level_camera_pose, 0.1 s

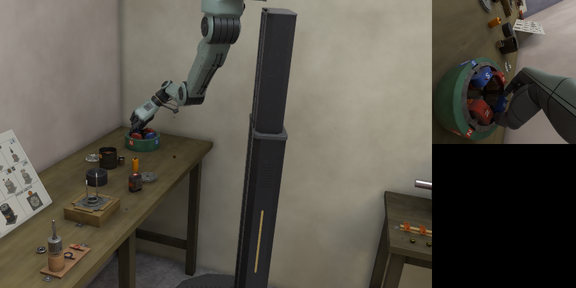R -351 750 2099, -47 84 28, -49 1 -87, 29, tips 19 23 148, 19 89 150, 8 54 76, -13 51 67. Base. Camera 828, 2 36 93, 100 -6 0
R412687775453584528451501413029t500500500i500500500m500500500r500500500 B500500500

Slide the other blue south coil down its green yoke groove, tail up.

R413683774453584528451501413040t500492500i500509499m500500507r500498507
